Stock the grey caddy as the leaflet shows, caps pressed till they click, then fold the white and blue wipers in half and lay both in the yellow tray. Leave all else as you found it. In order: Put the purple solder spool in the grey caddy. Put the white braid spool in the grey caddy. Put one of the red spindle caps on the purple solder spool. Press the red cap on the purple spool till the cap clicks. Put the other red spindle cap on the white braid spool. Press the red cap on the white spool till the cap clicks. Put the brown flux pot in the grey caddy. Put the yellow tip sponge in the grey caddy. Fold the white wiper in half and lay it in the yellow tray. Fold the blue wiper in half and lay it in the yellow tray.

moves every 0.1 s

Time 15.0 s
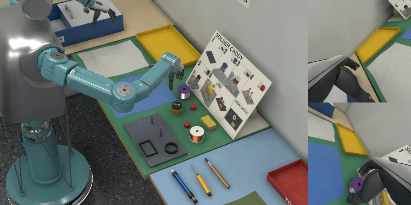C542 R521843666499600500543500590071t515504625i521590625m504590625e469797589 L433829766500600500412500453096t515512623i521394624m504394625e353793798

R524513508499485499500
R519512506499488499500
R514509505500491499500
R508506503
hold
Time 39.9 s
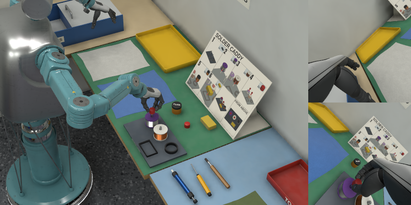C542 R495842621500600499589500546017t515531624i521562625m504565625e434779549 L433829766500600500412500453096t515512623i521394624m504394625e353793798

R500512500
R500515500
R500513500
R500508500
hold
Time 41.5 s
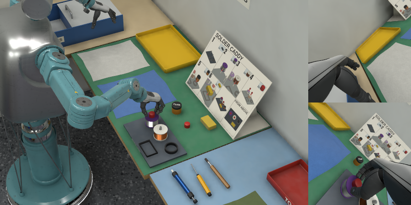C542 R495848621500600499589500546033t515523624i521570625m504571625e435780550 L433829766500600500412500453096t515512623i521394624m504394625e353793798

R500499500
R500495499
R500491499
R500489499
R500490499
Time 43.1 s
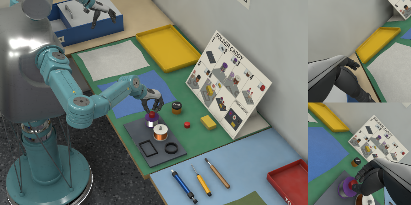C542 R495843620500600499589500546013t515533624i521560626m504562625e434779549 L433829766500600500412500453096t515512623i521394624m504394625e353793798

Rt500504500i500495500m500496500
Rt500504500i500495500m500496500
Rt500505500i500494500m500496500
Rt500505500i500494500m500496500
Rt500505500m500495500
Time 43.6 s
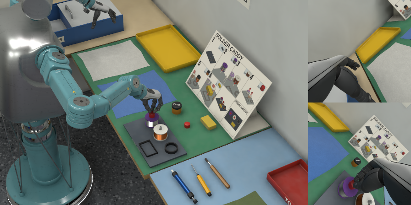C542 R495843620500600499589500546000t515539625i521552626m504556625e434779549 L433829766500600500412500453096t515512623i521394624m504394625e353793798

Rt500505500m500495500
Rm500495500
R500503500t501510496i499493497m500498499
R500506500t500504499i500496499m500501500
R500508500t501504499m500501500
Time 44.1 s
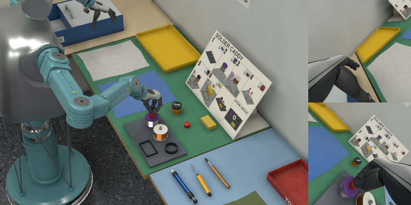C542 R495844620500600500589500546000t515542624i521551626m504552625e434779549 L433829766500600500412500453096t515512623i521394624m504394625e353793798

R499510499t502511496i499493497m500498499
R500513499t503524490i498485493m501494497
R500515499t505535481i497478488m501490495
R501515498t506538478i498476486m501490494
Rt506536480i498478488m500493495
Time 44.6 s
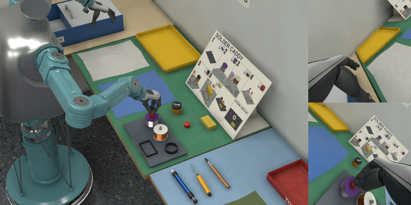C542 R494845621501600500589499546000t513543624i521548624m506549623e434779549 L432829766500600500412501453096t515512623i521394624m504394625e353793798

Rt507536480m500493496
Rt507537478i498478487m499492495
Rt506533483i498481490m500494497
R502509498t505527488i498486493m500496498
R502504498t504519493i499491496m500499500
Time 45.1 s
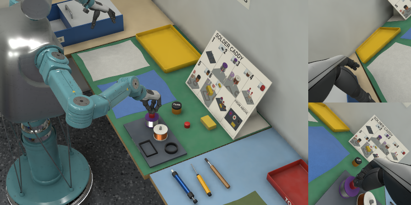C542 R494845620500600500589500546000t514543624i522547624m505549623e434779549 L432830766500600500412500453096t515512623i521394624m504394625e353793798

R502499499t503513495i499494497m500501500
R501495500t503511496i499496498
Rt503504498i500500499m500505501
R500497500t502490500i501513501m500512501
Rt501480501i500517501m500513501
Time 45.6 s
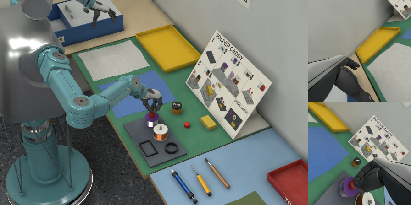C542 R495843620500600499589500546002t515540624i522557626m504558625e434779549 L433829766500600500412500453096t515512623i521394624m504394625e353793798

Rt501481501i500517500m500515501
Ri499510499
hold
hold
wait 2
R500501500
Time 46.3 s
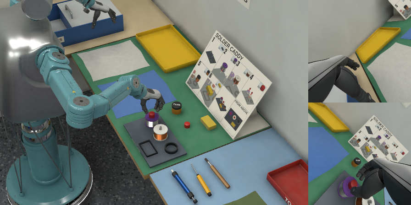C542 R495843620500600499589500546031t515524625i521570625m504570625e434779549 L433829766500600500412500453096t515512623i521394624m504394625e353793798

R500506500
R500510500
R500512500
R500512500
R500507501
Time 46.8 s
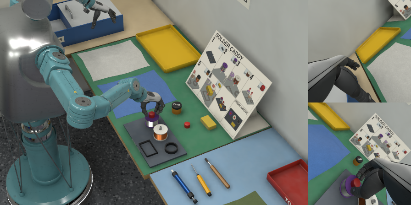C542 R495848620500600499589500546032t515524625i521570625m504570625e435780550 L433829766500600500412500453096t515512623i521394624m504394625e353793798

hold
hold
Rt500504500i500499501m500497500
Rt500506500i500497501m500495500
Rt500506500i500496500m500495500
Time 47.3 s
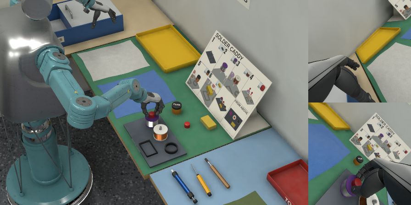C542 R495848620500600499589500546025t515527625i521568626m504567626e435780550 L433829766500600500412500453096t515512623i521394624m504394625e353793798

Rt500505500i500493500m500495500
Rt500500499i500493500m500495500
Ri500494500m500499500
Rt500505499i500498499m500499499
Rt500509499i500498499m500499499
Rt500507499i500499499
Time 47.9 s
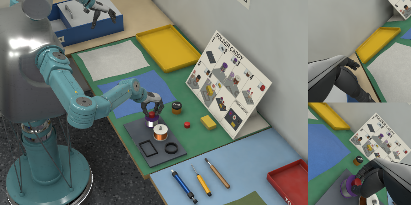C542 R495848620500600499589500546021t515528625i521564626m504564625e435780550 L433829766500600500412500453096t515512623i521394624m504394625e353793798

R501499500i500498499
R501498500m500498499
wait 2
Ri499497499
Rt500507498
Rt500505499
Rt500502500i500499500m500499500
Rt500499500i501501500m500501500
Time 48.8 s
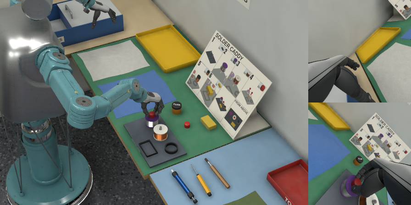C542 R495848620500600499589500546021t515528625i521564625m504564625e435780550 L433829766500600500412500453096t515512623i521394624m504394625e353793798

Rt500499500i501502500m500502500
Rt500498500i500503500m500503500
Rt500498500i500503500m500503500
Rt500496500i500505500m500504500
hold
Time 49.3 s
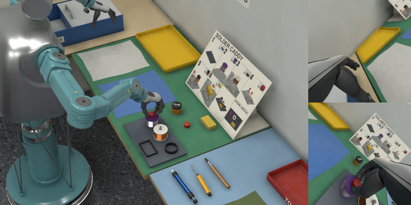C542 R495848620500600499589500546030t515524625i522569625m504569625e435780550 L433829766500600500412500453096t515512623i521394624m504394625e353793798

Rt500498500i500502500
Rm500501500
R501498500t500499500i500501500m500502500
R504489500t500496500i500504500m500505500
R511482499m500504500
R527491498
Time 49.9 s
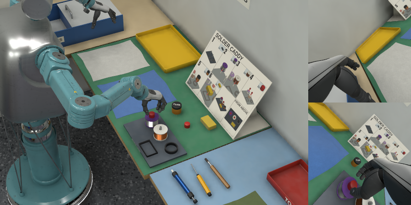C542 R497843620500600499589500546038t515520625i522573625m504574625e435780550 L433829766500600500412500453096t515512623i521394624m504394625e353793798

R542505498
R550514498
R551516498
R548515497e527513521
R545514498
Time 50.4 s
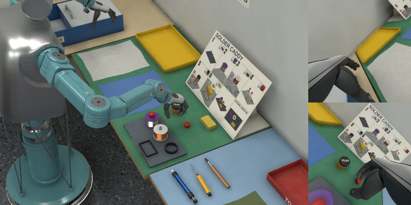C542 R521849619499600500589501546040t515519625i522574625m504574625e448788559 L433829766500600500412500453096t515512623i521394624m504394625e353792798

R537512498
R525512498
R513507499
hold
hold
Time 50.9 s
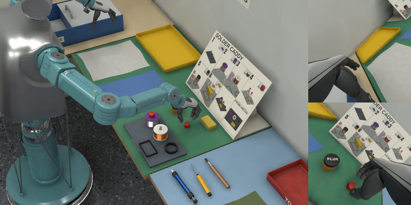C542 R533854619500600500589501546040t515519625i522574625m504574625e455791565 L433829766500600500412500453096t515512623i521394624m504394625e353792798

hold
R500509499
R500517499
R500520500
R500517501
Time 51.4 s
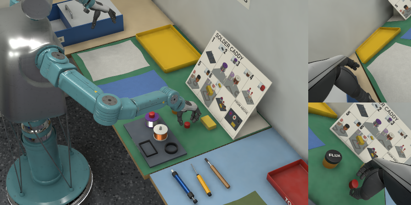C542 R533859618500600500589500546040t515519625i522574625m504574625e455793566 L433829766500600500412500453096t515512623i521394624m504394625e353792798

R500510500
hold
R500501500
Rt500506500i500497500m500497500
R500500500t500508500i500495500m500495500
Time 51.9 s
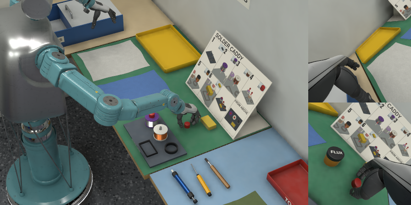C542 R533862619500600499589500546036t515522625i522573625m504573625e456793567 L433829766500600500412500453096t515512623i521394624m504394625e353792798

Rm500495500
Rt500506500i500495500m500495500
Rt500506500i500495500m500495500
Rt500505500i500495500m500495500
Rt500506500i500495500m500495500
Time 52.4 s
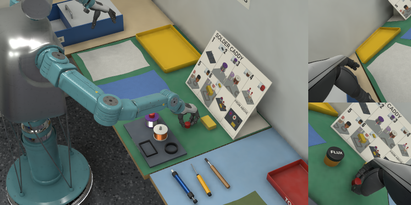C542 R533862619500600499589500546021t515530625i522566626m504566626e456793567 L433829766500600500412500453096t515512623i521394624m504394625e353792798

Rt500505498i499498499m500499499
Rt501512496i499494498m500497498
Rt502519493i499489496m500495497
Rt502520493i499487496m500493497
Rt501518494
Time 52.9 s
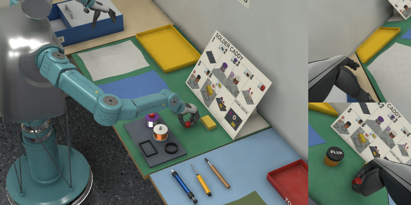C542 R533862618500600499589500546017t516533624i521565625m504565625e456793567 L433829766500600500412500453096t515512623i521394624m504394625e353792798

hold
Rm501493498
hold
R500498500
R499488500
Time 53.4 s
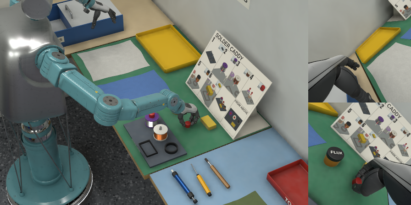C542 R533861619500600499589500546017t516533624i521565625m504565625e456793566 L433829766500600500412500453096t515512623i521394624m504394625e353792798

R497476498
R486469491
R474469485
R464476479
R459481476
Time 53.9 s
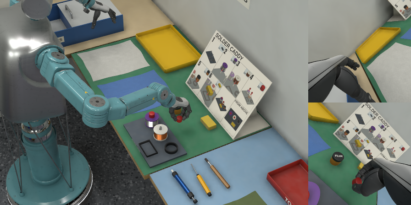C542 R521847611501600499589500546017t516533624i521565625m504565625e446786557 L433829766500600500412500453096t515512623i521394624m504394625e353792798

R458485475
R461488477
R469492482t500517494
R477496487e475492489
R487498493
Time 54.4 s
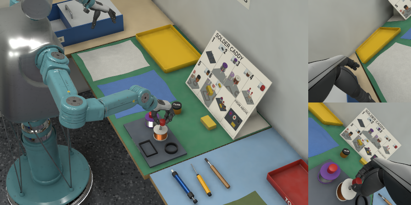C542 R505842602500600499589500546017t515533624i521564625m504565625e428777547 L433829766500600500412500453096t515512623i521394624m504394625e352792798

hold
hold
hold
hold
R501505499
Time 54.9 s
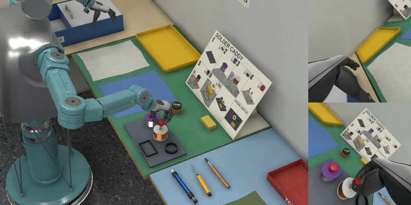C542 R504842601500600499589500546017t515533624i521564625m504565625e427777547 L433829766500600500412500453096t515512623i521394624m504394625e352792798

R501510499
R501512499
R500511500
R500511500
R499512500
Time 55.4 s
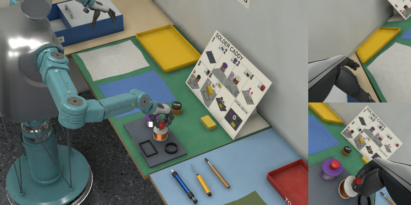C542 R504847601500600500589500546016t514533624i521562624m504566625e428777547 L432829766500600500412500453096t515512623i521394624m504394625e352792798

R500511500
Ri500494499m500491497
R499503500t500515495i501499500m500489496
hold
R500503500t500513496i500500499m501492497
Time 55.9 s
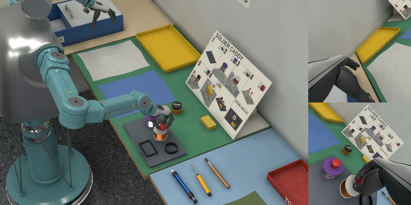C542 R504848601500600499589500546011t515535623i521557623m503567626e429778547 L433829766500600500412500453096t515512623i521394624m504394625e352792798

R500499500t499510497i500502500
R500495501499500500500t499508497i500503501m501493497
R498495503494500496500t499507498i500503501
R495497505489500493500t499505498
R494499506486500491500t498504499
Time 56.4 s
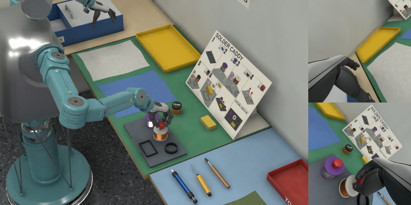C542 R503847602507599489589499546014t515535623i521560624m503568625e429778547 L433829766500600500412500453096t515512623i521394624m504394625e353792798

R495500506487500491500
R497499503492500494500t499504499i500499500
R499499501
R500500500499500499500
hold
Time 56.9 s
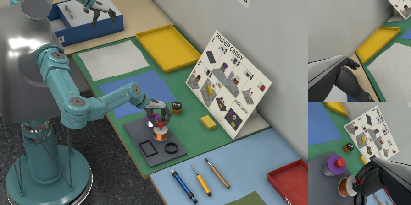C542 R503846603514597478589497546015t515533624i521560624m504567625e430778548 L433829766500600500412500453096t515512623i521394624m504394625e352792798

hold
R500500500502500503500
R501500500504500506500
R501500500505500507500
R501500500505500507500
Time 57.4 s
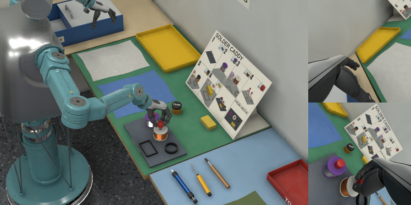C542 R503847603506598484589502546015t515533624i521560624m504567625e430778548 L433829766500600500412500453096t515512623i521394624m504394625e352792798

R500500501
R500502501
R500504500
R500505499
R500505500
